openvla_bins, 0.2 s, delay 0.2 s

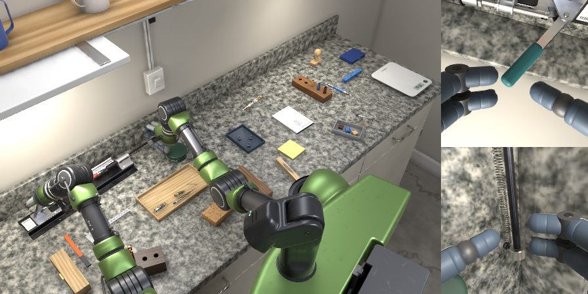R -259 -25 1688, -59 17 79, -49 -85 -18, 24, tips 0 -21 130, 12 20 130, -12 20 130. L -545 134 1393, -45 3 89, -70 60 -38, 27, tips 0 22 130, 12 -22 131, -12 -22 131. Base. Camera 1206, -1 -72 -70

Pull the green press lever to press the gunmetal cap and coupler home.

128 128 127 128 128 128 47 128 128 128 128 128 128 128 128 128 128 128 128 128 128 128 54 128 128 128 128 128 128 128 128 128 128 128 128
